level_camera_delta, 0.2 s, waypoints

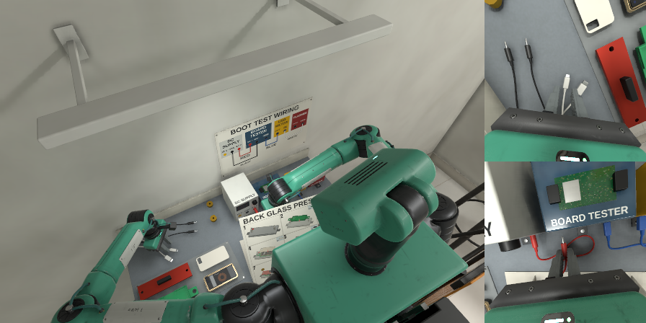R 73 1055 603, -9 98 18, 89 0 45, 9. L -357 1069 462, 20 98 -3, -17 0 -99, 23. Base. Camera 1108, -4 77 64, 100 5 0

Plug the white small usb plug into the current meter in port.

R498502504500500500491 L501500500 B500500500
